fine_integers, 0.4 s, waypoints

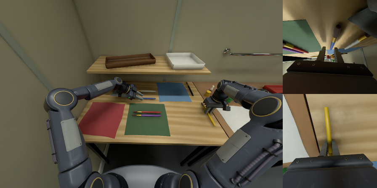R 458 -464 13, 0 0 -100, 5 100 0, 14. L 588 -2 35, 8 -76 -64, 99 -4 17, 28. Base. Head 0 42. Camera 57 -1 550, 74 0 -67, 0 -100 0
45839,-46377,1332,829,31404,28,1392,58786,-218,3509,17576,15651,-6456,2805,0,0,0,-12,7347

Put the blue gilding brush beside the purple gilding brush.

45839,-46386,1331,829,31406,29,1117,59284,-204,3345,17585,15602,-6378,2805,1,0,0,-12,7361
